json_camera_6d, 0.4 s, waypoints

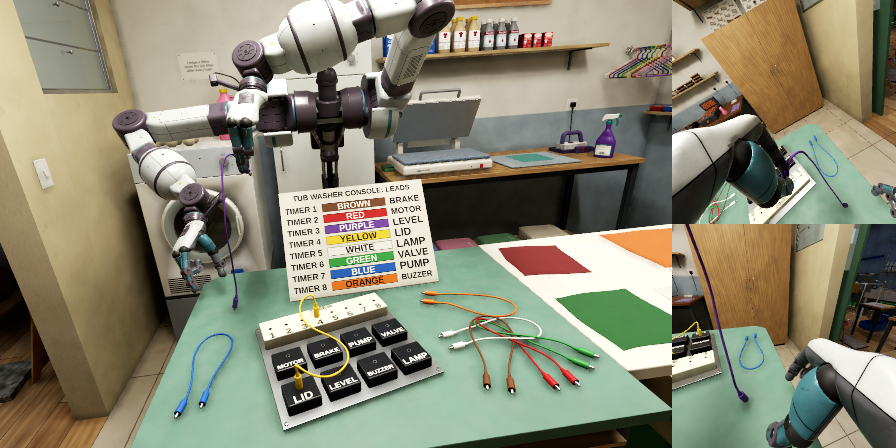R -349 147 999, 48 88 3, -46 28 -84, 49, tips 22 13 153, 22 110 155, 9 54 93. L -214 -141 851, -2 94 33, -11 -33 94, 0, tips 22 -44 152, 24 -71 154, 9 -56 79. Base. Camera 536, -7 -93 -35
{"right": {"position": [-0.349, 0.147, 0.999], "rotation": [0.746, -0.394, -0.536, -0.459, 0.278, -0.844], "gripper": 0.049, "thumb": [0.022, 0.013, 0.153], "index": [0.022, 0.110, 0.155], "middle": [0.009, 0.054, 0.093]}, "left": {"position": [-0.214, -0.141, 0.851], "rotation": [-0.994, 0.014, -0.110, -0.108, -0.331, 0.938], "gripper": 0.000, "thumb": [0.022, -0.044, 0.152], "index": [0.024, -0.071, 0.154], "middle": [0.009, -0.056, 0.079]}, "base": [0.000, 0.000, 0.000]}

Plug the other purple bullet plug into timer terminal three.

{"right": {"position": [-0.323, 0.162, 0.988], "rotation": [0.727, -0.388, -0.567, -0.549, 0.168, -0.819], "gripper": 0.028, "thumb": [0.022, 0.028, 0.153], "index": [0.022, 0.093, 0.155], "middle": [0.009, 0.054, 0.093]}, "left": {"position": [-0.214, -0.140, 0.851], "rotation": [-0.994, 0.014, -0.110, -0.108, -0.331, 0.937], "gripper": 0.000, "thumb": [0.025, -0.063, 0.146], "index": [0.027, -0.053, 0.147], "middle": [0.009, -0.056, 0.079]}, "base": [0.000, 0.000, 0.000]}
